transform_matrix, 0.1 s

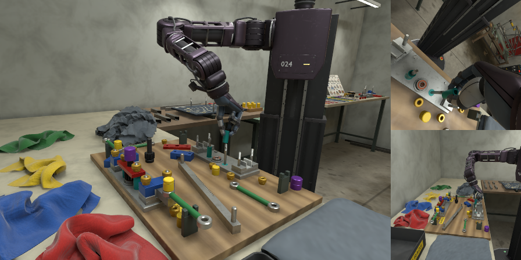R 356 -160 134, 24 5 -97, -81 56 -17, 7, tips 12 28 104, 20 47 105, 5 48 105, -8 36 47, -18 35 42. Base. Camera 1037 41 319, -88 -39 -25, -41 91 3
matrix: -0.536 -0.808 0.244 0.356 -0.825 0.563 0.054 -0.160 -0.181 -0.172 -0.968 0.134; gripper: 0.007; thumb: 0.012 0.028 0.104; index: 0.020 0.047 0.105; middle: 0.005 0.048 0.105; ring: -0.008 0.036 0.047; little: -0.018 0.035 0.042
base: 0.000 0.000 0.000

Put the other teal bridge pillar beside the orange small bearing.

matrix: -0.549 -0.819 0.168 0.356 -0.823 0.565 0.065 -0.160 -0.148 -0.102 -0.984 0.134; gripper: 0.000; thumb: 0.013 0.038 0.101; index: 0.018 0.040 0.103; middle: 0.005 0.045 0.104
